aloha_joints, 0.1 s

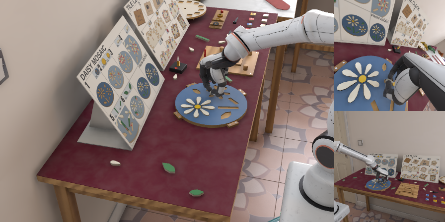R joints 33 -3 124 -23 30 16, 494 -282 24, -3 3 -100, 71 -70 -4, 0, tips 24 49 155, 26 79 157, 9 62 98, -14 58 87, -31 57 78. Torso joints 321. Base. Camera 214 1032 969, 26 -75 -61, -95 -31 -3
[0.567, -0.054, 2.161, -0.405, 0.524, 0.282, 0.00, 0.024, 0.049, 0.155, 0.026, 0.079, 0.157, 0.009, 0.062, 0.098, -0.014, 0.058, 0.087, -0.031, 0.057, 0.078, 0.321, 0.000, 0.000, 0.000]

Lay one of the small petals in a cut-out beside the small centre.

[0.566, -0.055, 2.162, -0.411, 0.523, 0.288, 0.00, 0.024, 0.053, 0.154, 0.026, 0.076, 0.156, 0.009, 0.062, 0.098, -0.015, 0.058, 0.086, -0.030, 0.057, 0.078, 0.321, 0.000, 0.000, 0.000]
